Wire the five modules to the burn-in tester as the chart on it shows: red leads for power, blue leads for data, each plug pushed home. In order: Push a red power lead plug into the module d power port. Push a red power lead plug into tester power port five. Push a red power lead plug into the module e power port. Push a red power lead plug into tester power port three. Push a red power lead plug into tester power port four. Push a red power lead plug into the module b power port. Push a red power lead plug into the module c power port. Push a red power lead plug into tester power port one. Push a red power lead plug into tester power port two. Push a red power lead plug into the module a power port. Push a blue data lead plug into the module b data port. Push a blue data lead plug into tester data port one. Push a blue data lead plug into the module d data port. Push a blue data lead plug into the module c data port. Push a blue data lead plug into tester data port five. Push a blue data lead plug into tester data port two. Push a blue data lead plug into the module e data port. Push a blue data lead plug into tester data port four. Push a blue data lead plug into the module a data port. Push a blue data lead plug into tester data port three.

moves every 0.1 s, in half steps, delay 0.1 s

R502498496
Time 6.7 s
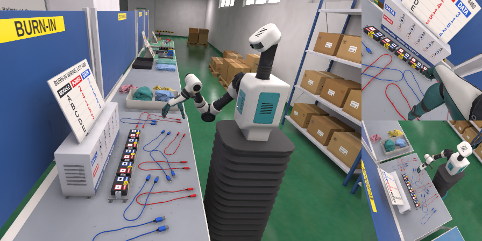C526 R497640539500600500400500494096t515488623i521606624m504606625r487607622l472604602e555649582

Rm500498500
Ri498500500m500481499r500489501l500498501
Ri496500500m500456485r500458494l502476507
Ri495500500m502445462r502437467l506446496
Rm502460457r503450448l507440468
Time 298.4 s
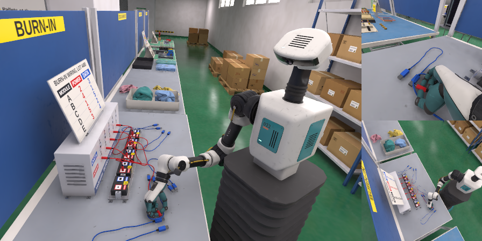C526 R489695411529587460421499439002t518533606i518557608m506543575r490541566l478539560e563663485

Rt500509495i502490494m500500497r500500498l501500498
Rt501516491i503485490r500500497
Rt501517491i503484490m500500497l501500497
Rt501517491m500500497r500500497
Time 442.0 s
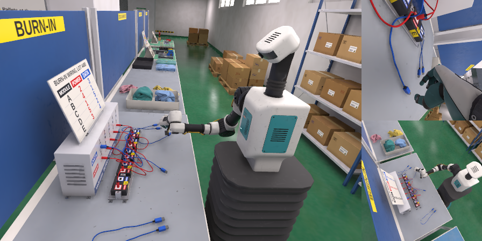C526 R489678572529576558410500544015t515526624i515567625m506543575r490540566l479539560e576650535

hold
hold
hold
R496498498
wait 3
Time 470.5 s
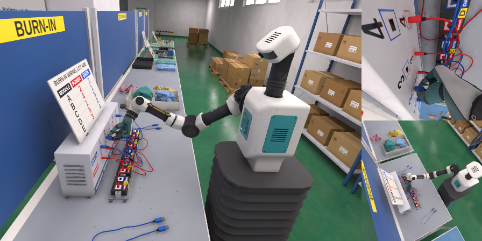C526 R418650489440509420514599501000t513538624i516558626m507545562r490543556l478542551e522638509

hold
R493494496
R491492495
R489492496
R487492495
hold
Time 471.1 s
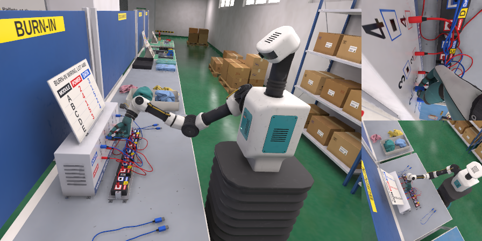C526 R418650489440509420514599501000t513539624i516559626m507545562r490543556l478542551e521637508

hold
R486490492
R483490493
R483490493
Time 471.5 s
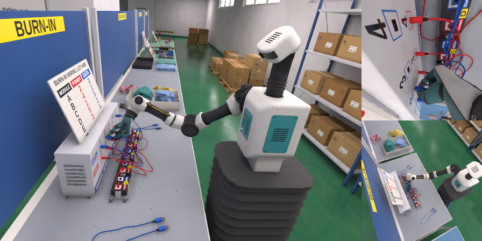C526 R418650489441509420514599501000t512539624i516559626m507545562r490543556l478542551e521637508

hold
R486490492
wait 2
R482490490
R481490489
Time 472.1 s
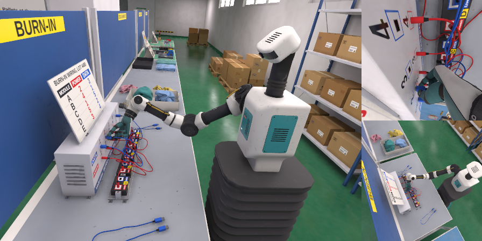C526 R417650489441509420515599501000t511540623i515560626m507545562r490543556l478542551e520636508

R481490489
hold
hold
R494492494
R500494496
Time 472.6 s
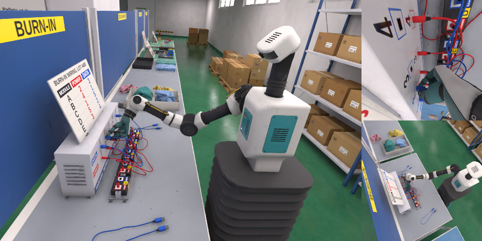C526 R416650489440509420515599501000t511541623i516560626m507545562r490543556l478542551e519635507

R505494496
R508496498
hold
hold
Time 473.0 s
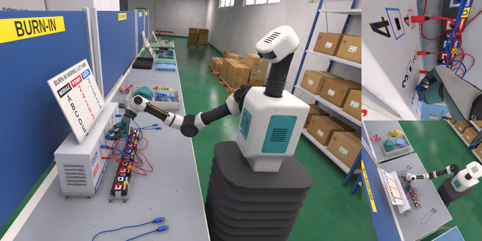C526 R417650489440509420514599501000t513540624i516560626m507545562r490543556l478542551e521637508

Rt505523490i505471487l501500499
Rt504515494i503479492m500500499r500500499
Rt504517494i504478492
Rt504521492i504475490
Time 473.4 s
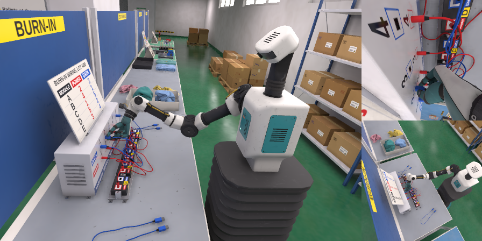C526 R417650489440509420514599501000t513539624i517560626m507545562r490543555l478542550e521637508

Rt503518493i501477490m500500502r500500501l500500501
R497496501t501505497i496488494m500499505r500497503l501499503
Rt501491500i499505499m499499507r500498505l501498507
R502494496t502487500i499511499m499499509r500498506l500498505
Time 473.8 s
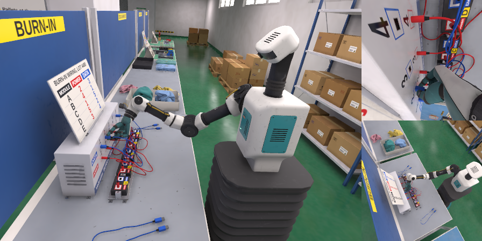C526 R417650489440509420513599501000t513537624i516559626m507545564r490542556l478541551e521637508

R506494501t502486501i498512500l500499503
R511496506t500492500i498507500m500500505l500500502
R520496513t500498500i500502500m500500502r500500502
R527494522i500499500r500500502l501500502
